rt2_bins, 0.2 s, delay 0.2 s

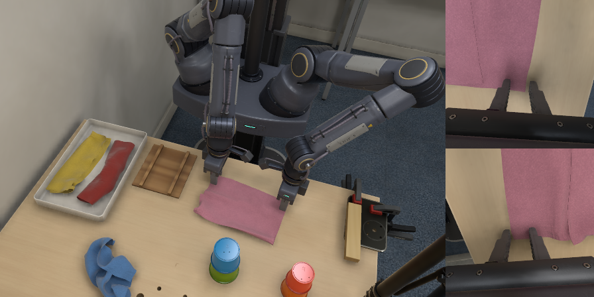R 362 10 13, 2 0 -100, 100 -5 2, 30. L 381 231 13, 2 0 -100, -100 9 -2, 30. Base. Camera 1049 193 988, -63 -16 -76, -31 95 6

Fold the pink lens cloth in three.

0 130 128 128 129 127 128 200 130 128 129 128 127 128 199 128 128 128
